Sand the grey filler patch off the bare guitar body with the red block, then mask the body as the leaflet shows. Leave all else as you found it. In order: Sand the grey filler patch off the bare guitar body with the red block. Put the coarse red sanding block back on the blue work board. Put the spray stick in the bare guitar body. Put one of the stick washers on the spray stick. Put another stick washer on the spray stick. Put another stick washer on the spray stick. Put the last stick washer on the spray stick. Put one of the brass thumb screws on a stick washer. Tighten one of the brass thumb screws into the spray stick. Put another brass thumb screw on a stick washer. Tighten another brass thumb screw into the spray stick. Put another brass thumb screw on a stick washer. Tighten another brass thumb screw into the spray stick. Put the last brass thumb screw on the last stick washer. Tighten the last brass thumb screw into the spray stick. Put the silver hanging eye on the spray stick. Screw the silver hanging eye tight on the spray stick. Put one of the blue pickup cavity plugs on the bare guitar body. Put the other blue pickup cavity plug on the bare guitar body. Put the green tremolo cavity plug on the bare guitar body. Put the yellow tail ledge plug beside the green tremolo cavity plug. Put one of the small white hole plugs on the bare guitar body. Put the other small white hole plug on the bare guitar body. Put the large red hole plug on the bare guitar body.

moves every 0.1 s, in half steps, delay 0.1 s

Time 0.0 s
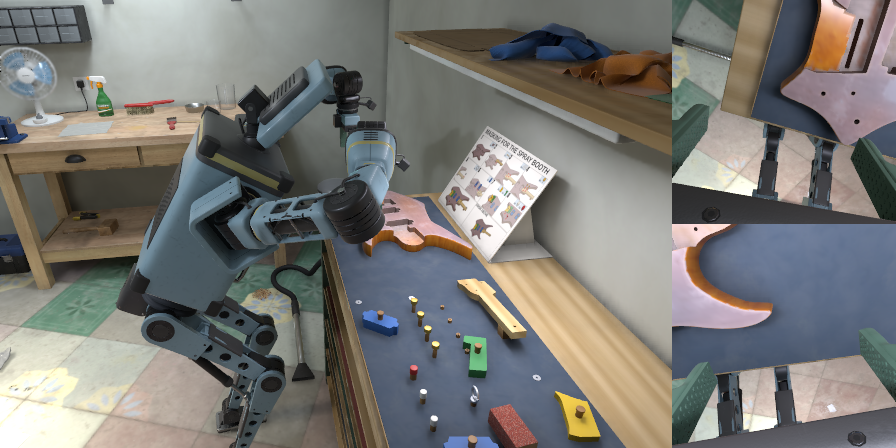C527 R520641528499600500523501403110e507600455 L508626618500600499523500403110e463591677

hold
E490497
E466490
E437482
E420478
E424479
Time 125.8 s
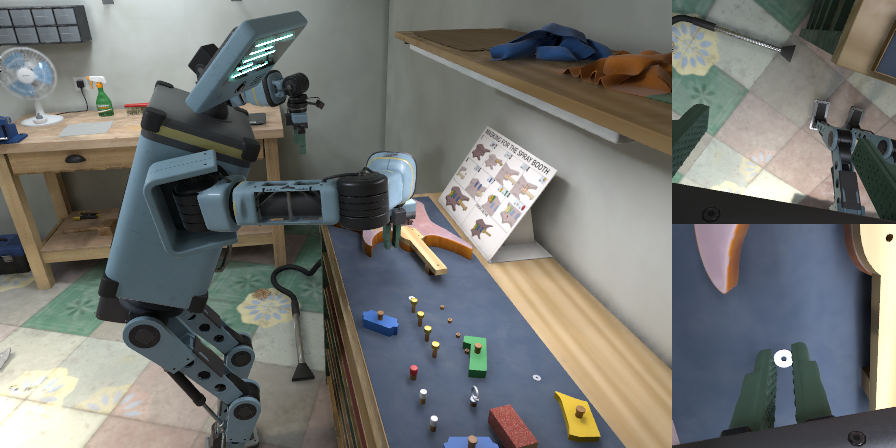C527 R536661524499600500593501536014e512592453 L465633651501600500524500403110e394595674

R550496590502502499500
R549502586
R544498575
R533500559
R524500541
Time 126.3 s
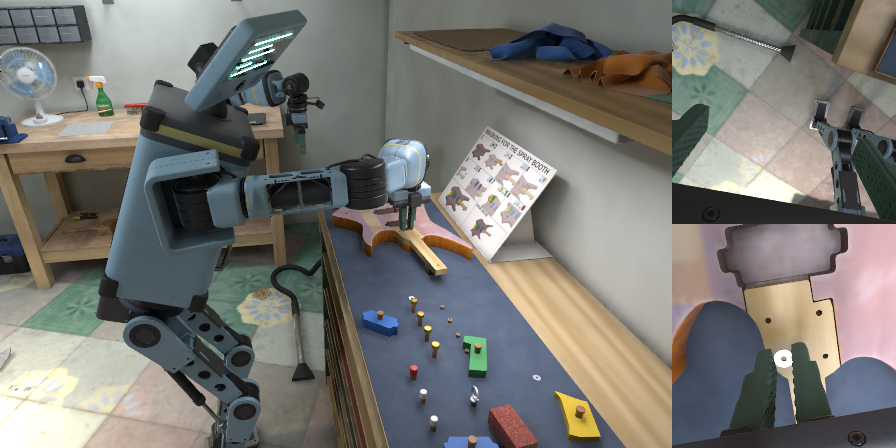C527 R549660547499600500594501535014e513596481 L465633651501600500524500403110e394594674

R518500526
R510500512
hold
hold
hold
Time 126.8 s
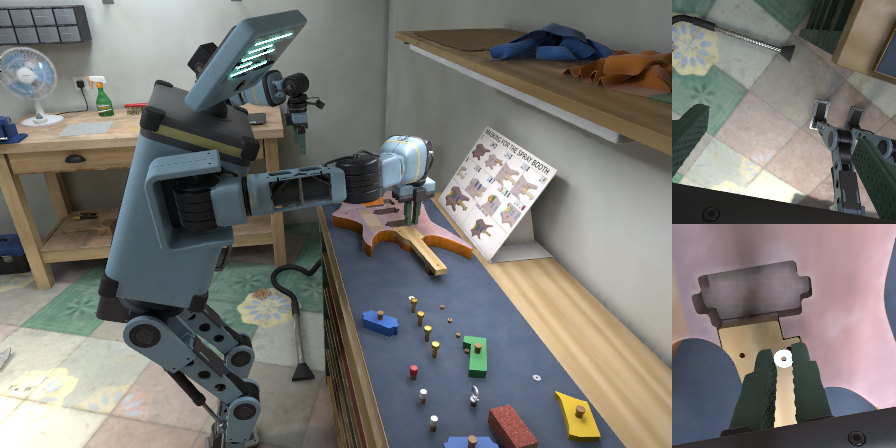C527 R553660554500600500594500535014e511597490 L465633651501600500524500403110e394594674

hold
R504510501
R508518500
R506522500498500501500
R502518499
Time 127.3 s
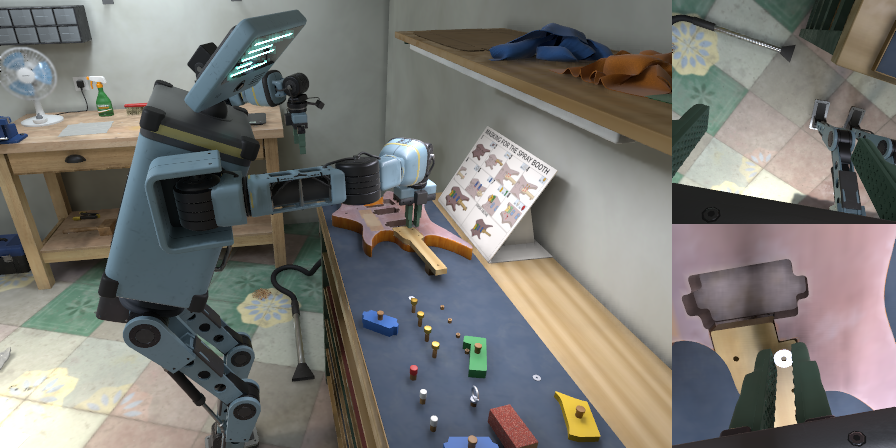C527 R554663554500600500594500535014e511599491 L465633651501600500524500403110e394594674

hold
R500504500
hold
hold
R498502501500500500510
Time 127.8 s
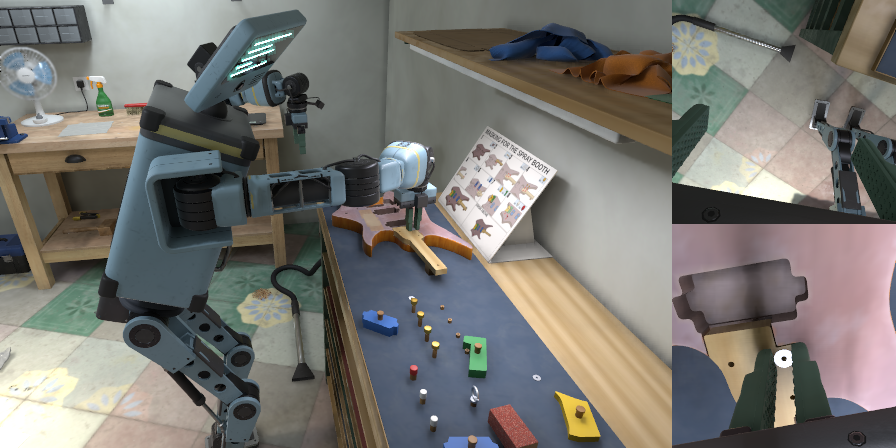C527 R554665554500600499594500535014e510600492 L465633651501600500524500403110e394594674

R498502501500500500508
hold
hold
hold
hold
R497486488500500500503
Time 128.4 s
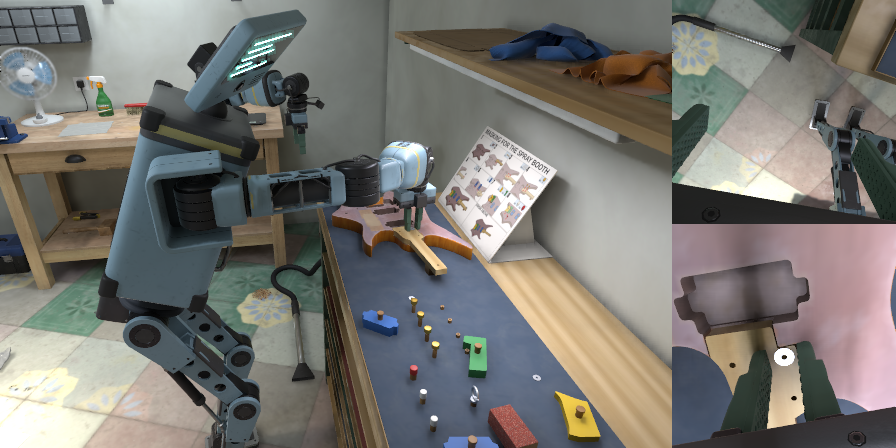C527 R554665554500600500594500535021e511600492 L465633651501600500524500403110e394594674

R492470471e512474459
R485468440500504500500e516466423
R476480413500508500500e514472394
R473486397500508500500e507478382
R471492396501508502500e499486386
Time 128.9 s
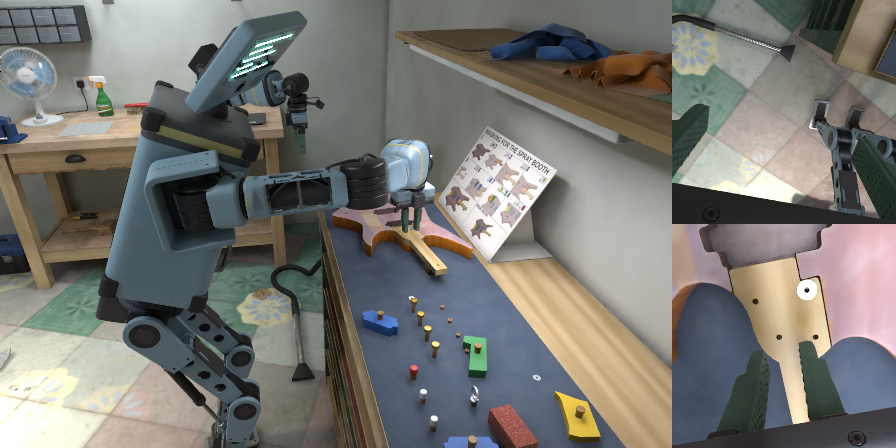C527 R549659539500600500595500532024e513594476 L465633651501600500524499403110e394595674

R471496396501508502500e489486387
R471498396500508500500
R471494396498508501500
R469498395499508502500
R471496396500508500500
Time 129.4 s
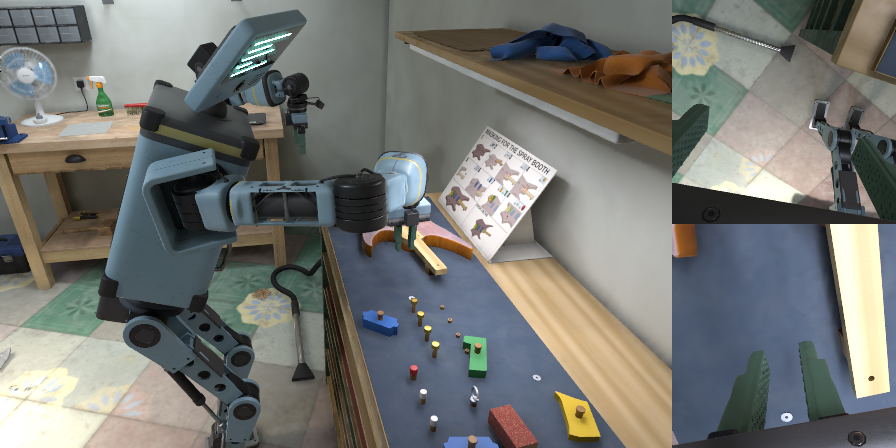C527 R542658514500600500597500525024e510591446 L465633651501600500524499403110e394594674

R471496396500508500500e457498406
R471496396498508501500e449494408
R472496398498508501500
R472494398498508501500
R469496397498508501500
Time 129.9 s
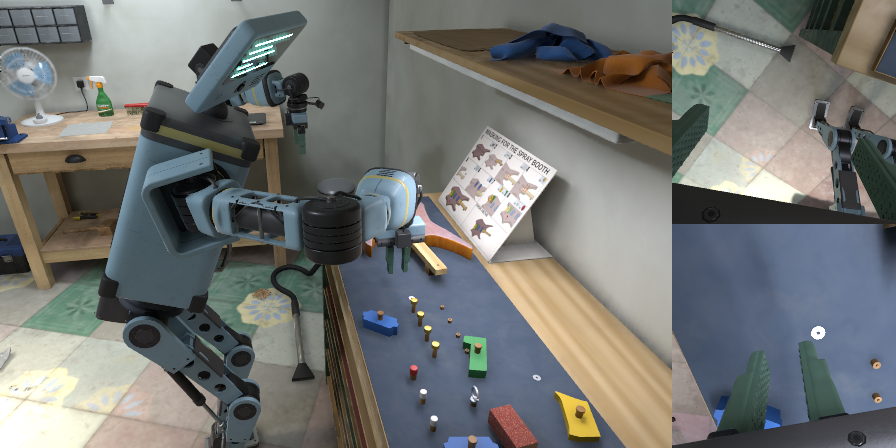C527 R533656484500600500599500517024e497591420 L465633651501600500524499403110e394595674

R469496397500508500500
R470496398500508500500
R476496413500508500500
R481498431499506502500
R487498452499504502500
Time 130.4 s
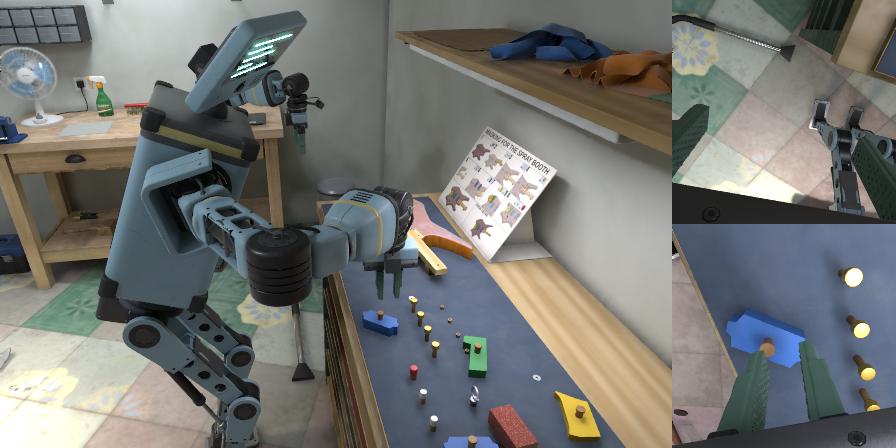C527 R525655458501600501600499510024e478595400 L465633651501600500524500403110e394595674

R491498469
R496500485
hold
hold
hold
hold
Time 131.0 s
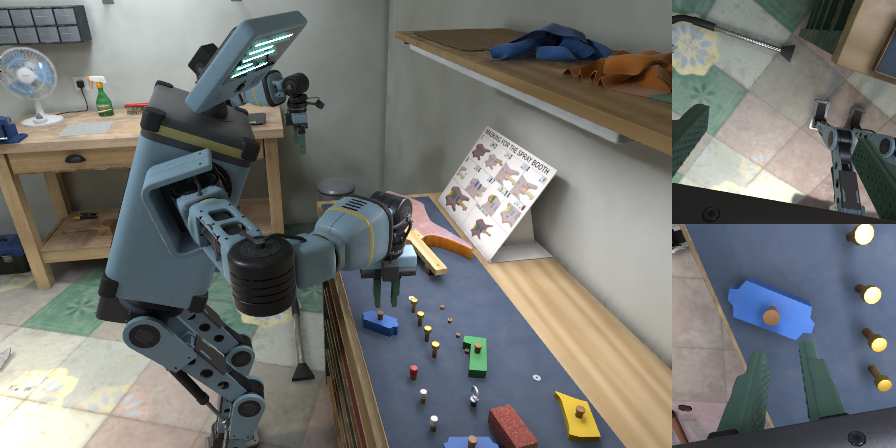C527 R523655452500600500600500509024e472597396 L465633651501600500524500403110e394595674

B500500501
B501499510
B502497527
B503495544
R500500500 B503493557
B503493562
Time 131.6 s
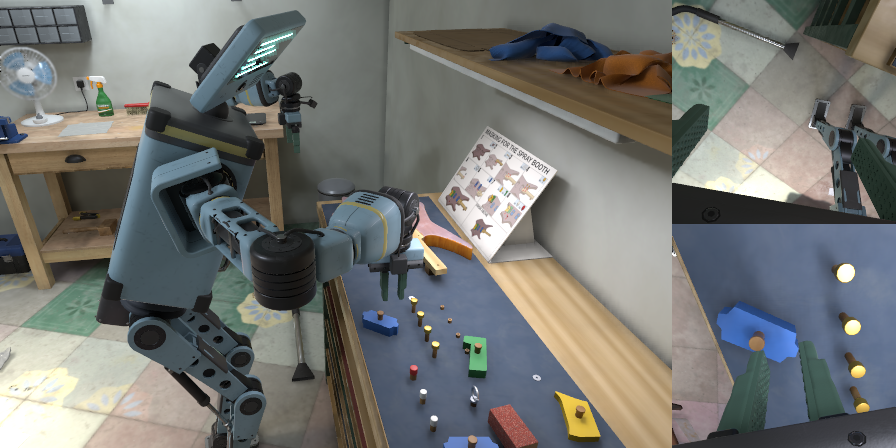C527 R529655461500600500599500516024e482597401 L457633654501600500531500405110e384595672

B503493561
B503494553
B503495539
B502498520
hold
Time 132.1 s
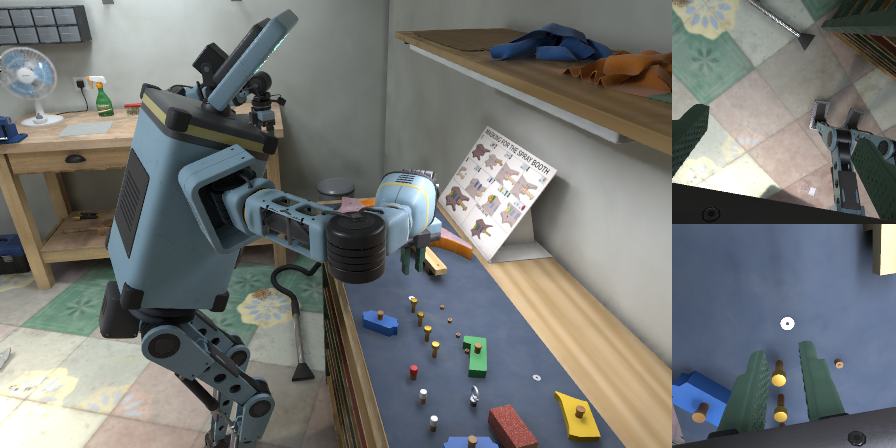C527 R542655485500600500593500536024e508597417 L432633660501600500550499413110e357595663

hold
hold
hold
hold
hold
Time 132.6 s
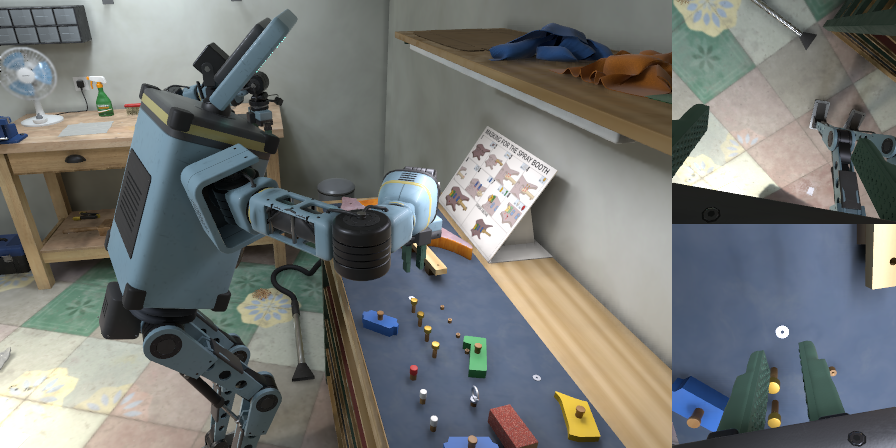C527 R543655486500600500593500536024e509597418 L431633661501600500550500414110e356595663

hold
R498518498
R496536494500502500500
R496548494
R498550496
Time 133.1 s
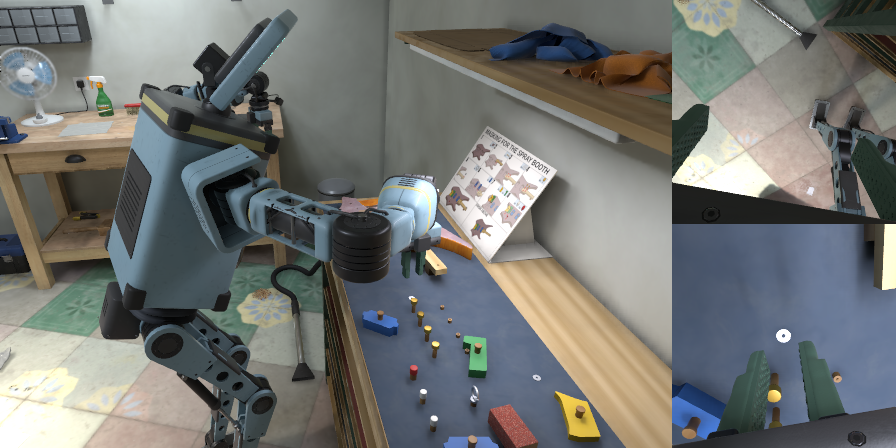C527 R542660486500600500593500535024e509598418 L431633661501600500550500414110e356595663

R500540498
R500526500
R500514500
hold
hold
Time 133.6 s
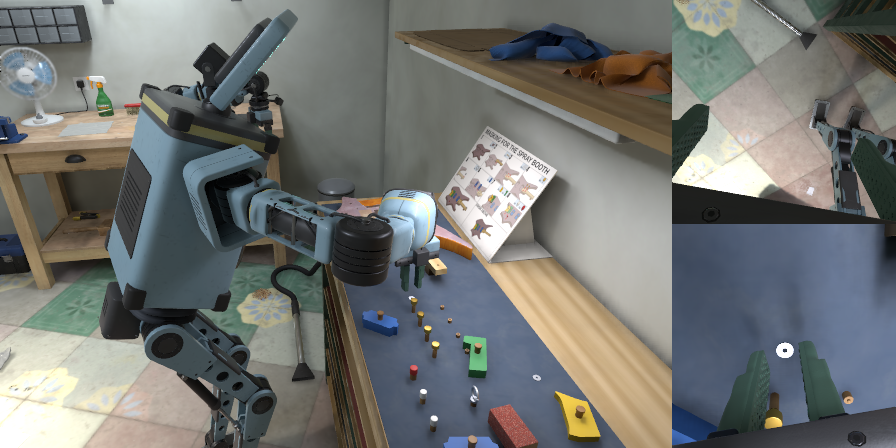C527 R542668485500600500593500535024e509600418 L431633661501600500550500414110e356595663

hold
R500508494
R502516488500500498500
R502524490
R502528496
R502524500
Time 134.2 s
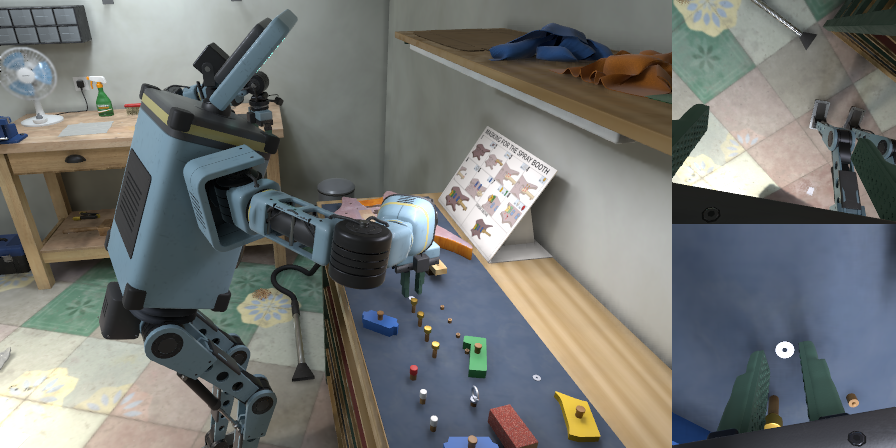C527 R542672484500600500594500535024e509601417 L431633660501600500550500414110e356595663

R500516500
hold
R500502500
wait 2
R500502500500500500476
hold
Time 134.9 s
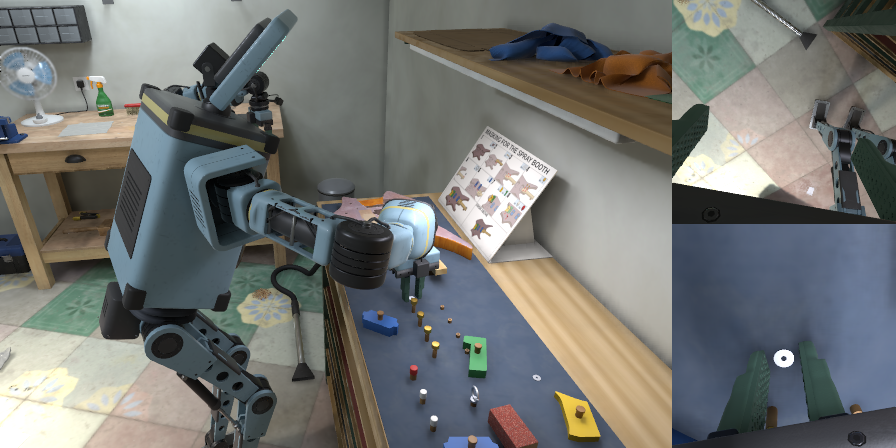C527 R542674484500600500593500535024e509601418 L431633661501600500550500414110e356595663

hold
hold
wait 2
R500478500
R500454504
R500436532
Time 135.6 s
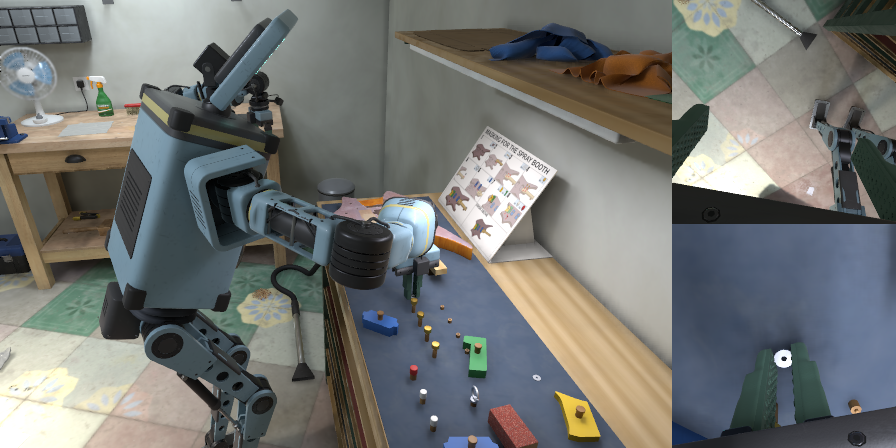C527 R542671484501600500593499535013e509601417 L431633661501600500550500414110e356595663

R499438562e537474541
R501458590
R502484606
R500498614
R500500614
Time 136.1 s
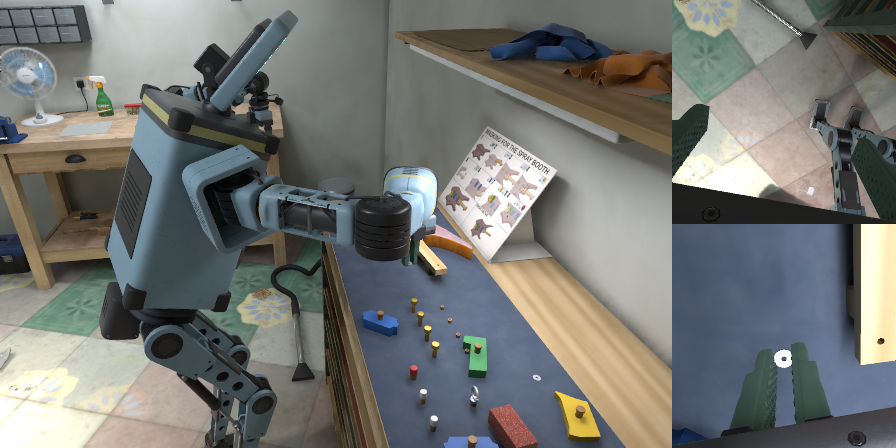C527 R543661505500600499593500535013e519596430 L431633661501600500550500414110e356595663

R500498614
R500498612502500500500e537490603
R500498612e529490602
R500498610e521492602
R501500594
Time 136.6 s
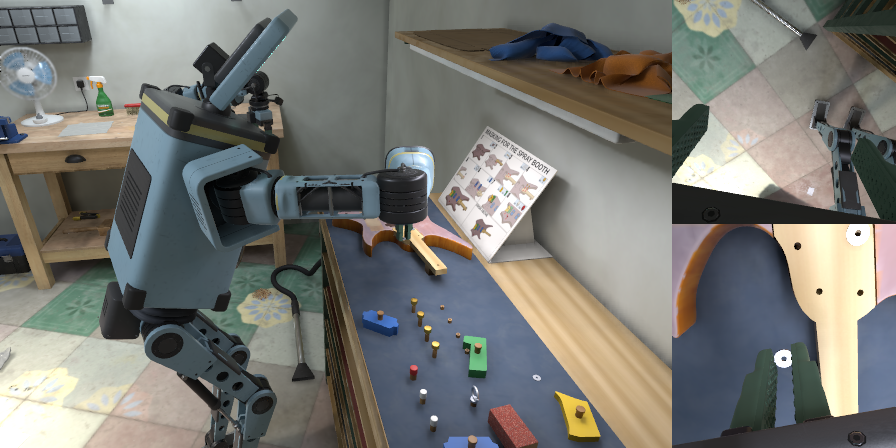C527 R543661535500600500594500535013e531593458 L431633661501600500550500414110e356594663

R501498576
R499500552
R500498534
hold
R500500504
